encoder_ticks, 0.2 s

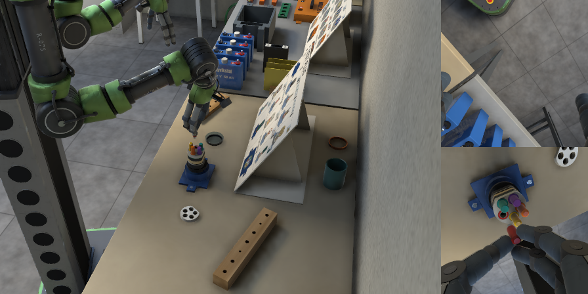R joints -16 -9 116 23 -91 147, 369 -99 1012, -26 -10 -96, -53 -81 23, 0, tips 0 -10 145, 12 11 147, -12 3 144. L joints 31 -16 126 -42 -105 -104, 272 421 1042, 0 0 -100, -51 86 0, 126, tips 0 75 145, 12 -74 147, -12 -74 147. Torso joints 813. Base. Camera 353 -1147 1802, 6 77 -64, 100 -9 0
1870,1951,3363,2309,1018,3719,0,0,-10,145,12,11,147,-12,3,144,2405,1863,3484,1575,858,866,126,0,75,145,12,-74,147,-12,-74,147,813,0,0,2048

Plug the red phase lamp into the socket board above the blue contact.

1868,1952,3359,2306,1020,3719,0,0,-5,143,12,2,144,-12,4,145,2405,1863,3484,1575,858,866,126,0,75,145,12,-74,147,-12,-74,147,813,0,0,2048
